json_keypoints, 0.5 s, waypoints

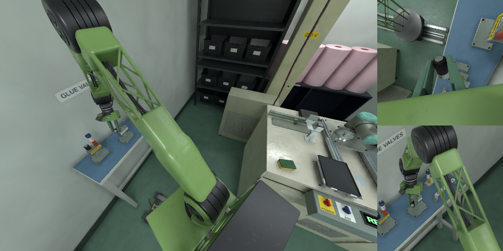R 755 148 222, -34 14 -93, 59 80 -9, 28. Base. Camera 0 142 877, 52 -45 -73, -65 -76 0
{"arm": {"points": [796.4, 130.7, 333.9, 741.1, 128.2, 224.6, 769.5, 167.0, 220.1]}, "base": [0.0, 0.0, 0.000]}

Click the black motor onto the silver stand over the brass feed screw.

{"arm": {"points": [840.1, 55.3, 290.6, 785.7, 134.7, 216.5, 819.6, 150.0, 217.4]}, "base": [0.6, 0.3, 0.000]}
